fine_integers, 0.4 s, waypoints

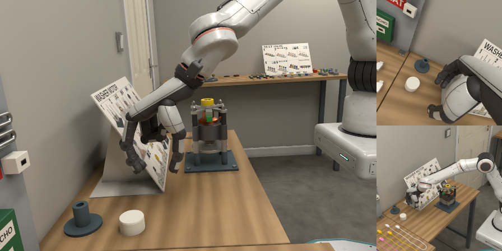R 688 269 915, 1 6 -100, 97 -24 -1, 59, tips 22 25 176, 33 105 178, 9 105 178, -15 57 93, -30 56 85. Base. Camera 599 871 1165, 2 -96 -27, -100 0 -6
68775,26926,91515,-24351,-19114,-679,5862,2169,2550,17639,3348,10543,17793,913,10540,17765,-1451,5692,9346,-3009,5556,8454,0,0,0

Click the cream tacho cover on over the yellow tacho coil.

73736,33794,86556,-24928,-19102,-31,5995,2166,2547,17636,3343,10670,17740,915,10724,17780,-1399,5701,9366,-2972,5562,8483,7,-4,-1
